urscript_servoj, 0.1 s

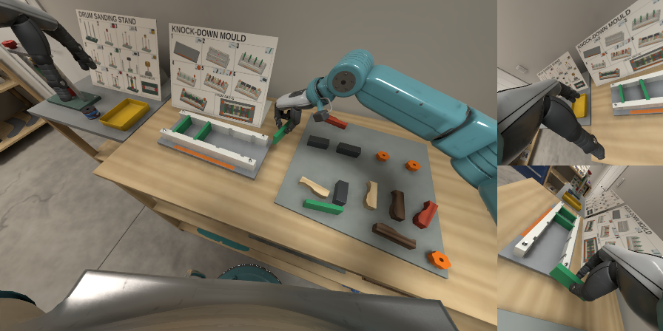R joints 85 34 -72 95 75 -63 5, 562 -76 931, 1 0 -100, 59 80 1, 1, tips 15 34 124, 16 56 125, 7 45 63. L joints 79 62 -25 119 67 -115 49, 466 365 1122, 0 0 -100, -97 -25 0, 96, tips 15 12 123, 21 -106 124, 4 -106 125. Torso joints 249. Base. Camera 163 5 1292, 57 4 -82, 7 -100 0
servoj([1.4753, 0.5974, -1.2578, 1.6601, 1.3043, -1.0922, 0.0808]) # right
rq_move(252) # right
set_thumb([0.015, 0.034, 0.124]) # right
set_index([0.016, 0.056, 0.125]) # right
set_middle([0.007, 0.045, 0.063]) # right
servoj([1.3807, 1.0881, -0.4429, 2.0767, 1.1638, -2.0087, 0.8502]) # left
rq_move(0) # left
set_thumb([0.015, 0.012, 0.123]) # left
set_index([0.021, -0.106, 0.124]) # left
set_middle([0.004, -0.106, 0.125]) # left
set_torso([0.249])
set_base([0.000, 0.000, 0.0000])

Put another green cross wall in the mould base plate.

servoj([1.4921, 0.4675, -1.2758, 1.6059, 1.3524, -1.0975, -0.0200]) # right
rq_move(255) # right
set_thumb([0.016, 0.045, 0.120]) # right
set_index([0.018, 0.043, 0.121]) # right
servoj([1.3868, 1.0868, -0.4417, 2.0768, 1.1667, -2.0138, 0.8509]) # left
set_torso([0.247])
